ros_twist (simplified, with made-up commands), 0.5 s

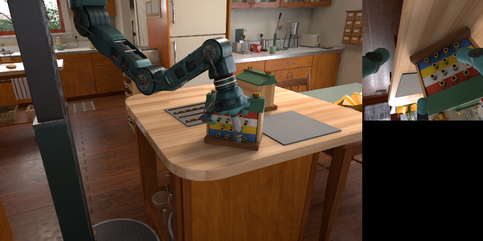R 420 -433 1067, 37 38 -85, 16 87 46, 99, tips 0 -58 152, 50 29 152, -50 29 152. Base. Camera 2 -1070 1377, 34 87 -37, 93 -38 -3

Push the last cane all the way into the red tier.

finished: true
